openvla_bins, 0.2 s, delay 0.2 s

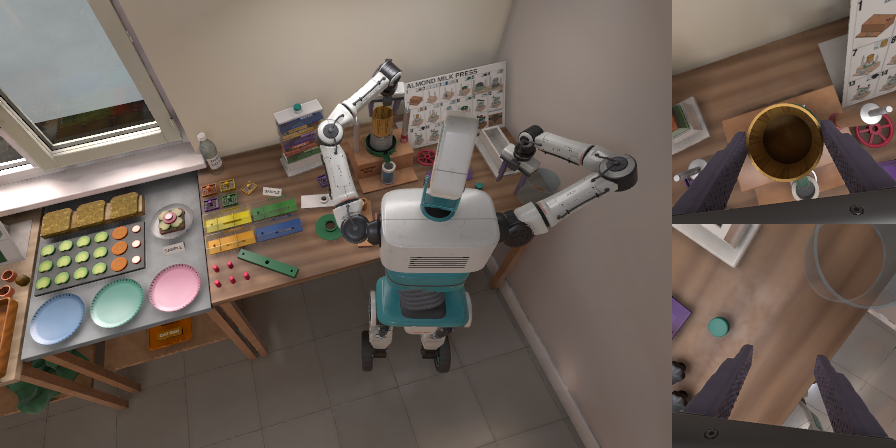R 673 -155 1560, 6 54 84, 64 63 -45, 70. L 184 -445 1579, 2 21 98, 99 -10 0, 83. Base. Camera 1391, -5 -54 -84

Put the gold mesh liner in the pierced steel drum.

128 128 128 128 128 128 139 128 129 130 128 128 128 156 128 128 128
